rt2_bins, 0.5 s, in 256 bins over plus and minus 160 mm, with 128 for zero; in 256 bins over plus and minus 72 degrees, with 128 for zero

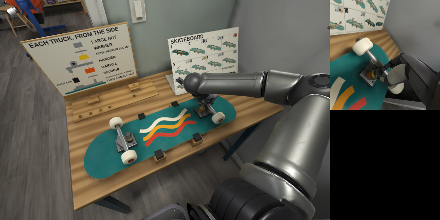R 437 -376 123, 0 0 -100, 5 -100 0, 6, tips 18 25 104, 13 49 105, 6 38 53, -9 36 47. Base. Head -25 52. Camera 118 -34 636, 56 -26 -79, -42 -91 0

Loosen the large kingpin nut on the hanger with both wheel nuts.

0 128 128 128 128 128 137 255 127 128 128 128 127 127 128 128 128 128 128 128 128 128 128 128 128
